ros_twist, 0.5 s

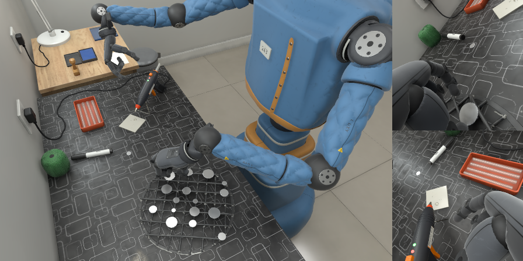R 557 -346 141, -61 53 -59, 78 29 -56, 50, tips 17 1 124, 28 91 125, 6 44 75, -13 40 66. L 580 112 37, 6 -1 -100, -82 58 -5, 24, tips 17 -18 108, 26 -74 109, 6 -44 75, -13 -40 66. Camera 724 588 749, -30 -62 -73, -90 44 0

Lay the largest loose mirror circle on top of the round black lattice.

right_twist: {linear: {x: 0.000, y: 0.000, z: 0.000}, angular: {x: 0.00, y: 0.00, z: 0.00}}
right_gripper: {position: 0.050}
right_thumb: {thumb_x: 0.000, thumb_y: 0.000, thumb_z: 0.000}
right_index: {index_x: 0.000, index_y: 0.000, index_z: 0.000}
right_middle: {middle_x: 0.000, middle_y: 0.000, middle_z: 0.000}
right_ring: {ring_x: 0.000, ring_y: 0.000, ring_z: 0.000}
left_twist: {linear: {x: -0.051, y: 0.014, z: 0.116}, angular: {x: -0.14, y: -0.50, z: 0.00}}
left_gripper: {position: 0.025}
left_thumb: {thumb_x: 0.000, thumb_y: 0.000, thumb_z: 0.000}
left_index: {index_x: 0.000, index_y: 0.000, index_z: 0.000}
left_middle: {middle_x: 0.000, middle_y: 0.000, middle_z: 0.000}
left_ring: {ring_x: 0.000, ring_y: 0.000, ring_z: 0.000}
